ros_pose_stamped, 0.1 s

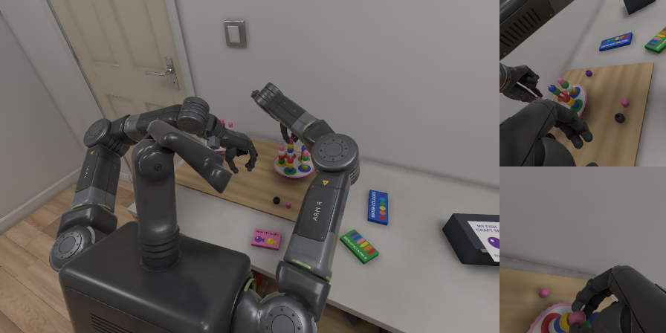R 720 -95 887, 0 -1 -100, 80 -60 0, 10, tips 15 35 124, 24 60 125, 6 60 125, -10 41 61, -21 40 56. L 484 1 921, 0 0 -100, -66 75 0, 25, tips 15 -27 125, 24 -66 126, 6 -66 125, -10 -40 66, -21 -39 60. Base. Camera -40 -248 1403, 71 30 -64, 34 -94 -7
right_pose: {position: {x: 0.7199, y: -0.0954, z: 0.8871}, orientation: {x: 0.893, y: 0.450, z: -0.002, w: 0.003}}
right_gripper: {position: 0.0105}
right_thumb: {thumb_x: 0.0151, thumb_y: 0.0346, thumb_z: 0.1239}
right_index: {index_x: 0.0240, index_y: 0.0605, index_z: 0.1252}
right_middle: {middle_x: 0.0060, middle_y: 0.0597, middle_z: 0.1248}
right_ring: {ring_x: -0.0095, ring_y: 0.0408, ring_z: 0.0615}
right_little: {little_x: -0.0214, little_y: 0.0403, little_z: 0.0558}
left_pose: {position: {x: 0.4843, y: 0.0015, z: 0.9206}, orientation: {x: -0.354, y: 0.935, z: 0.000, w: 0.001}}
left_gripper: {position: 0.0247}
left_thumb: {thumb_x: 0.0152, thumb_y: -0.0266, thumb_z: 0.1246}
left_index: {index_x: 0.0240, index_y: -0.0662, index_z: 0.1256}
left_middle: {middle_x: 0.0061, middle_y: -0.0663, middle_z: 0.1252}
left_ring: {ring_x: -0.0095, ring_y: -0.0399, ring_z: 0.0657}
left_little: {little_x: -0.0210, little_y: -0.0392, little_z: 0.0596}
base: {forward: 0.0000, left: 0.0000, turn_left: 0.000}

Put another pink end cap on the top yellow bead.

right_pose: {position: {x: 0.7198, y: -0.0954, z: 0.8846}, orientation: {x: 0.893, y: 0.450, z: -0.002, w: 0.002}}
right_gripper: {position: 0.0000}
right_thumb: {thumb_x: 0.0161, thumb_y: 0.0376, thumb_z: 0.1239}
right_index: {index_x: 0.0230, index_y: 0.0585, index_z: 0.1252}
right_middle: {middle_x: 0.0059, middle_y: 0.0579, middle_z: 0.1240}
right_ring: {ring_x: -0.0105, ring_y: 0.0418, ring_z: 0.0595}
right_little: {little_x: -0.0217, little_y: 0.0410, little_z: 0.0549}
left_pose: {position: {x: 0.4844, y: 0.0015, z: 0.9205}, orientation: {x: -0.354, y: 0.935, z: 0.001, w: 0.001}}
left_thumb: {thumb_x: 0.0152, thumb_y: -0.0269, thumb_z: 0.1239}
left_index: {index_x: 0.0240, index_y: -0.0664, index_z: 0.1257}
left_middle: {middle_x: 0.0061, middle_y: -0.0664, middle_z: 0.1251}
left_ring: {ring_x: -0.0095, ring_y: -0.0401, ring_z: 0.0649}
left_little: {little_x: -0.0207, little_y: -0.0392, little_z: 0.0597}
base: {forward: -0.0001, left: 0.0000, turn_left: 0.000}
